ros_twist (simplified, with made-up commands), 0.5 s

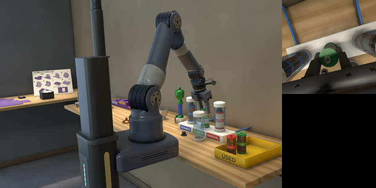R 521 132 130, 27 1 -96, 1 -100 0, 39. Base. Camera -588 -1045 503, 51 84 -16, 85 -52 -5

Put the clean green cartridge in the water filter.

twist: {linear: {x: 0.001, y: -0.001, z: 0.010}, angular: {x: 0.00, y: 0.00, z: 0.02}}
gripper: {position: 0.056}
cmd_vel: {linear: {x: 0.000, y: 0.000}, angular: {z: 0.000}}
